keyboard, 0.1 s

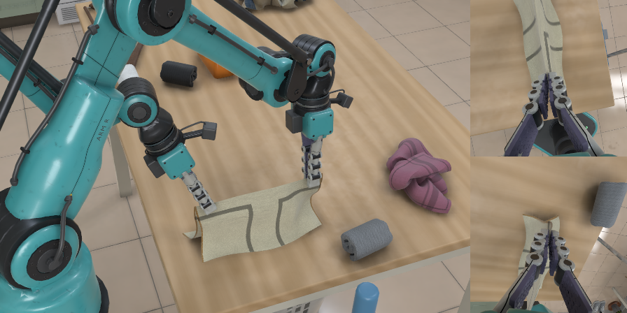R 143 832 913, 5 99 -15, 35 -16 -92, 2. L -62 829 839, 41 91 0, 34 -15 -93, 2. Camera 937, -1 65 76, 100 1 0

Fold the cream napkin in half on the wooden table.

R> d3 r9 s7 k2 l1 z3 L> d3 r9 s8 k2 l1 z2
